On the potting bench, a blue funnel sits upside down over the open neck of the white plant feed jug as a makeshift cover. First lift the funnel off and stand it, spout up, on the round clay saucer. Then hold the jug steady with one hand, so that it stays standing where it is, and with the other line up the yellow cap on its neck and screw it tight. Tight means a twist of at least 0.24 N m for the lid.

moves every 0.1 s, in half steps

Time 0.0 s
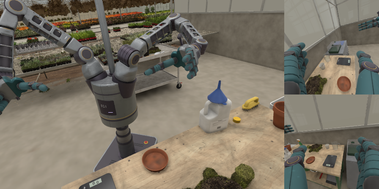C529 R350585402570507429429516432202t500381732i537616735m500616735r463616735e302490532 L522573426433508426430528566202t500620732i537383734m500383734r463383734e561539597

R499496503 L499496503t500499500i500501500m500501500r500501500
R511496506t500506500i500494500m500494500r500494500 L508498508503496501500t500494500i500506500m500506500r500506500
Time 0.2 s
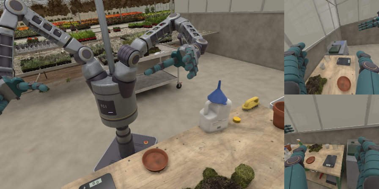C529 R350585402570507429429516432202t500381732i537616735m500616735r463616735e302490532 L522573426433508426430528566202t500619732i537383735m500383735r463383735e561539597

R531498513499496503500t500511500i500489500m500489500r500489500 L523500514506492504500t500488500i500512500m500512500r500512500
R556498520500494504500t500511500i500489500m500489500r500489500 L545504525512484508500t500489500i500512500m500512500r500512500
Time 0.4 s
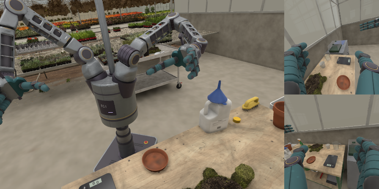C529 R354585403571508430430515431190t500389733i537608735m500608735r463608735e303489532 L525574427436509424427525564190t500611732i537393735m500393735r463393735e559538598

R571496525501494508500t500509499i500489499m500489499r500489499 L569508532516478513500t500490500i500511500m500511500r500511500
R588496531501492508500t500507500i500489500m500489500r500489500 L586510540519474516500t500493500i500511500m500511500r500511500
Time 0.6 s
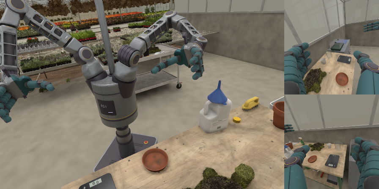C529 R360585405572509431430514430182t500393732i537603735m500603735r463603735e305488533 L531575429441511420422519560181t500607732i537398735m500398735r463398735e555534602

R601498534502490510500t500506500i500489500m500489500r500489500 L597512542521472515500t500494500i500511500m500511500r500511500
R607500534502490510500t500506500i500488500m500488500r500488500 L599512541521472515500t500494500i500511500m500511500r500511500
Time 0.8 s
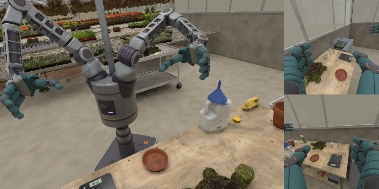C529 R373585409574512434432512427168t500398733i537594735m500594735r463594735e308485533 L544577434450515415414508551167t500602733i537406735m500406735r463406735e549529605

R609498533502488510500t500507500i500489500m500489500r500489500 L598512539521472515500t500493500i500511500m500511500r500511500
R608498536503488512500t500508499i500489500m500489500r500489500 L599512541521472515500t500492500i500511500m500511500r500511500
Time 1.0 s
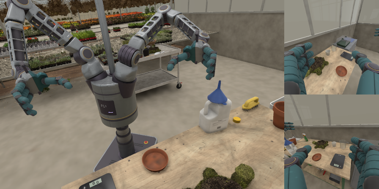C529 R384585412576515436435510425157t500402733i537587735m500587735r463587735e311483534 L555579438458519411410499543157t500598733i537413735m500413735r463413735e544523607

R608496536503488512500t500509499i500488500m500488500r500488500 L599510541521472515500t500491499i500511500m500511500r500511500
R608496537502488510500t500509499i500488500m500488500r500488500 L599510541521472513500t500491499i500511500m500511500r500511500
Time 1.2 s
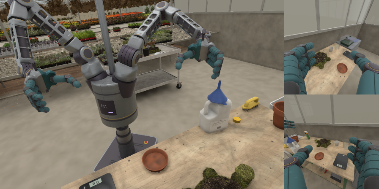C529 R396585415577519439437508423145t500407732i537580735m500580735r463580735e314481534 L565580442466524409406491533145t500593732i537420735m500420735r463420735e539517606

R608496536502488510500t500510500i500488500m500488500r500488500 L599512541521474513500t500491499i500511500m500511500r500511500
R608498536502488510500t500510500i500488500m500488500r500488500 L598512539521472513500t500490500i500512500m500512500r500512500
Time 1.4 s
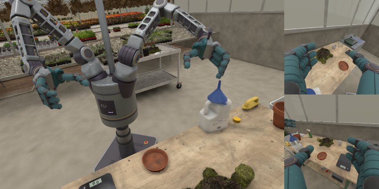C529 R407586418579522442440506420132t500412732i537573735m500573735r463573735e317479534 L576582446473529408404484523133t500588732i537427735m500427735r463427735e536512604

R610498535503488512500t500511500i500488500m500488500r500488500 L598510539521472513500t500489500i500512500m500512500r500512500
R608498536502488510500t500511500i500488500m500488500r500488500 L598510539521472513500t500489500i500512500m500512500r500512500
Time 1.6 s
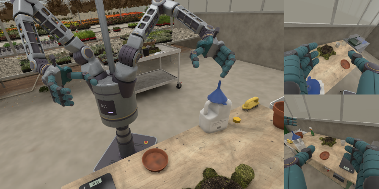C529 R419586421580525446443505418119t500418732i537565735m500565735r463565735e320477533 L586584450480535409403477513119t500582732i537434735m500434735r463434735e533506601

R608496536502490510500t500512500i500488500m500488500r500488500 L600510539521472515500t500489500i500512500m500512500r500512500
R607496534502490510500t500512500i500488500m500488500r500488500 L600512539521470515500t500489500i500512500m500512500r500512500
